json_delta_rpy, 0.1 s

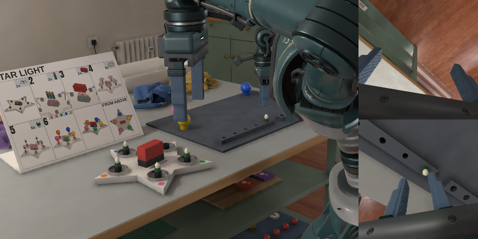R 225 -469 97, 0 0 -100, 25 -97 0, 32. L 268 318 329, 0 0 -100, 0 100 0, 110. Base. Camera 71 1070 562, 26 -91 -32, -96 -26 -5

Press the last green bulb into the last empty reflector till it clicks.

{"right": {"position": {"x": -1.9, "y": -3.7, "z": -4.3}}}
